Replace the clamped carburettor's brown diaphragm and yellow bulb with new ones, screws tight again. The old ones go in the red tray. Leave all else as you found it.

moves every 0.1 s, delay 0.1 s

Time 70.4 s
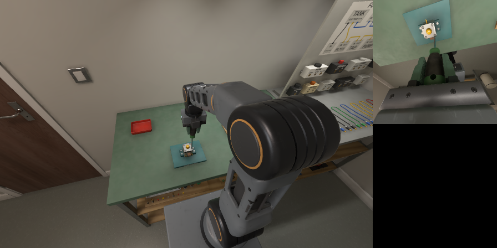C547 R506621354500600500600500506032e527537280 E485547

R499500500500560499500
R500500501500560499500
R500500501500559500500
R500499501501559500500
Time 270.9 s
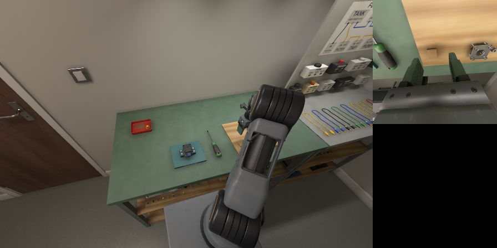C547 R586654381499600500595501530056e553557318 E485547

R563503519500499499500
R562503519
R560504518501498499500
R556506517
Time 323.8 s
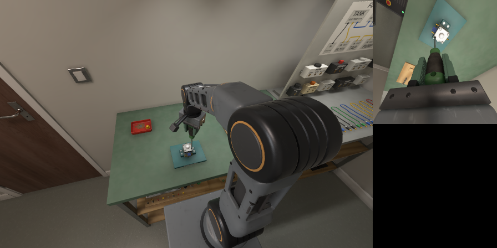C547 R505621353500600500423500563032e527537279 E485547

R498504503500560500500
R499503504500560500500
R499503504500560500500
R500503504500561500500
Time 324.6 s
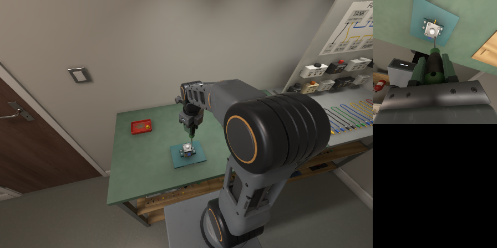C547 R505621356500600500578500563032e526538282 E485547

R504503502501561500500
R504503501501560500500
R504504500501560499500
R504503499501560499500
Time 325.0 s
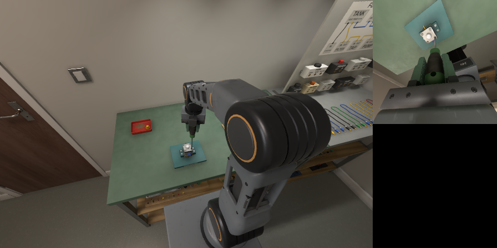C547 R506621357500600499598500479032e527538283 E485547

R504503498501561499500
R503503498501561499500
R503503497500560499500
R502503497500560499500
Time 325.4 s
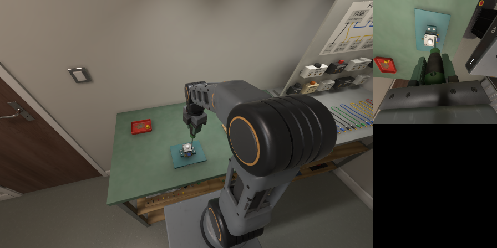C547 R508621356499600500545500411032e527537281 E485547

R501503497500556499500
R500500498500536499500
R500498499500510499500
R501497501500478499500
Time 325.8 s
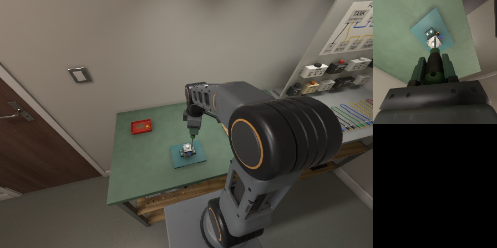C547 R508621354499600500483500401032e528537280 E485547

R501498503500453500500
R499499504500443500500
R498500504500441500500
R498500503500441500500
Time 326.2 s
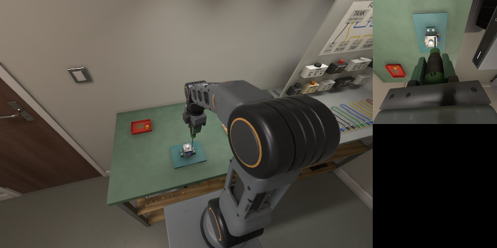C547 R508620355500600500549500413032e527537280 E485547

R497500503500441500500
R497500503500441500500
R496500501500441500500
R496500500500440500500
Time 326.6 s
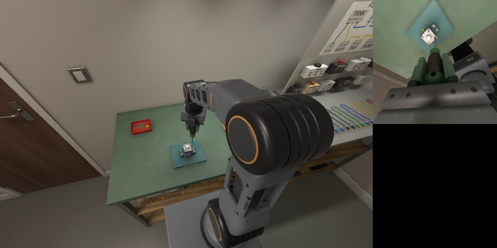C547 R507620357500600500598500482032e527537282 E485547

R496500499500440500500
R497500499500441501500
R497500498499441501500
R497500497500441500500
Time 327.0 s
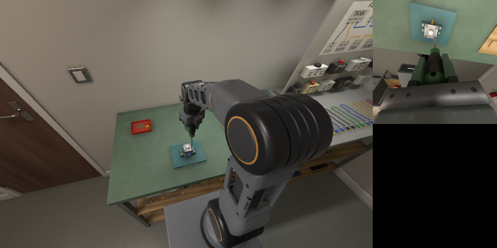C547 R505620356500600500576500565032e527537282 E485547

R498500497500441500500
R499499496500440500500
R500499496500440500500
R501500496500441500500
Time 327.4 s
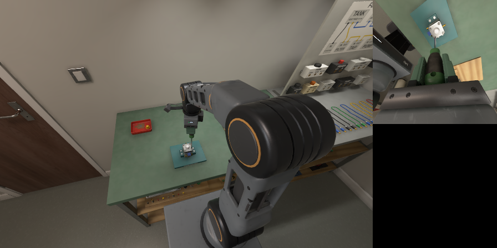C547 R504620355500600500497500600032e527537281 E485547

R501500496500441500500
R502500497499441500500
R503500497499440500500
R504500498500440501500
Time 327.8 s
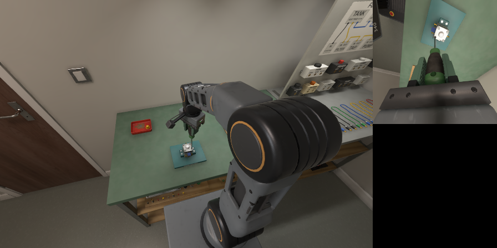C547 R505621353500600500421500561032e527537279 E485547

R504500499500445501500
R503502500500466500500
R501504500500487500500
hold
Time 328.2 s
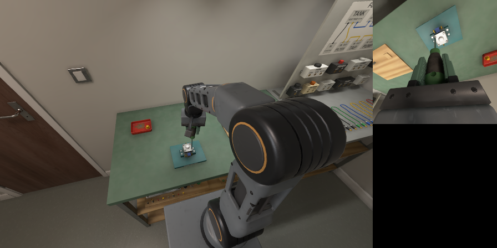C547 R506621353500600500400500501032e528537279 E485547

R500503500
hold
hold
R498503500500525500500
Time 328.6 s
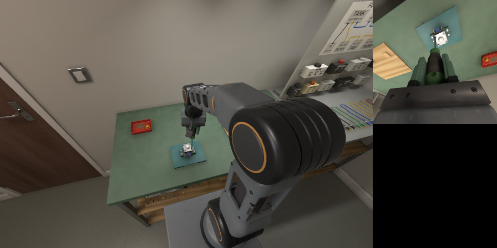C547 R506621353500600500400500500032e528537279 E485547

R497504500500550499500
R496504502499559499500
R497504503499560500500
R497504503500561500500
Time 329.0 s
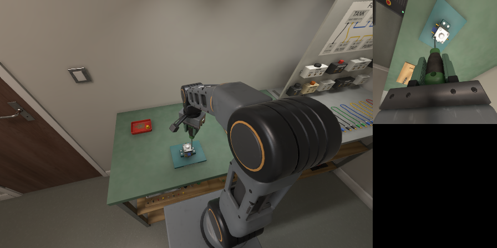C547 R505621353500600500422500563032e527537280 E485547

R498504503500561500500
R499504504500560500500
R500504504500561500500
R500504504500561500500
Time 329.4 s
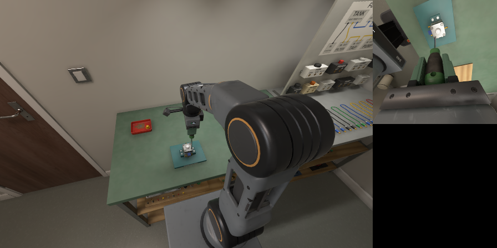C547 R504621355500600500500500600032e527537281 E485547

R501504504501561500500
R502504504501560500500
R503504503501560500500
R504504503501561500500
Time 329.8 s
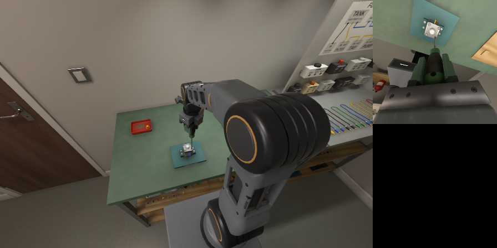C547 R505621356500600500578500563032e526538282 E485547

R504504502501561500500
R504504501501561499500
R504504500501561499500
R504504499501560499500
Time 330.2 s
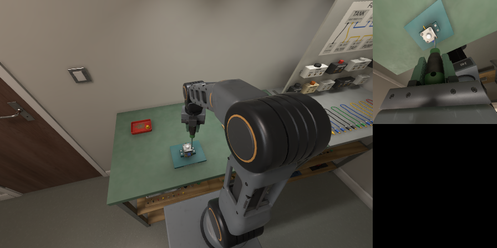C547 R506621356500600499598500479032e527538283 E485547

R504504499501560499500
R503504498500561499500
R503504497500561499500
R502504496500561499500
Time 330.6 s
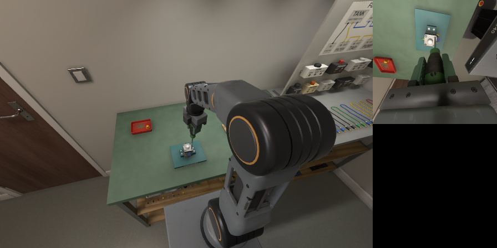C547 R508621356499600500546500411032e527537281 E485547

R501504496500557499500
R500504498500536499500
hold
R500504500500503499500
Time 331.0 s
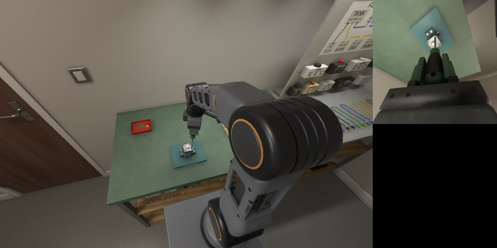C547 R508621354499600500483500401032e528537280 E485547

hold
hold
R501498500
R501493501500497499500
